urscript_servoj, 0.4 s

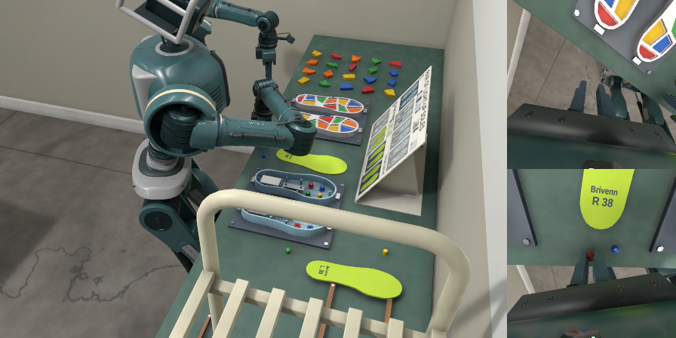R joints 74 -5 -98 100 73 -86 114, 277 112 871, 0 0 -100, -12 -99 0, 13. L joints 94 93 -96 129 88 -88 36, 309 380 973, 1 0 -100, 0 -100 0, 20. Torso joints 416. Base. Camera 191 -1176 1850, 2 76 -65, 100 -5 -2
servoj([1.2908, -0.0916, -1.7117, 1.7429, 1.2738, -1.5074, 1.9812]) # right
rq_move(226) # right
servoj([1.6363, 1.6263, -1.6691, 2.2530, 1.5434, -1.5421, 0.6239]) # left
rq_move(209) # left
set_torso([0.416])
set_base([0.000, 0.000, 0.0000])

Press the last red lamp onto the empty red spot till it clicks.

servoj([1.3401, 0.1668, -1.6521, 1.9965, 1.3138, -1.5585, 2.0144]) # right
rq_move(255) # right
